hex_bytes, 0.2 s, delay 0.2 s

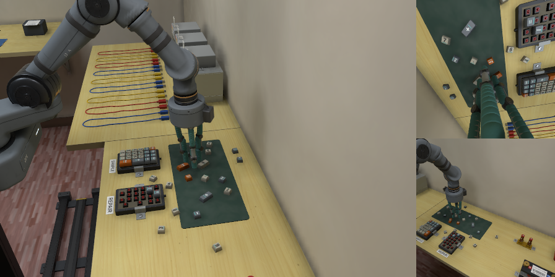R -50 632 868, 6 100 2, -76 6 -65, 30. Base. Camera 687, 0 54 84, 100 1 0

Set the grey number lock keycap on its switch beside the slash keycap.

87E57F89684E8275DFC3F800800800
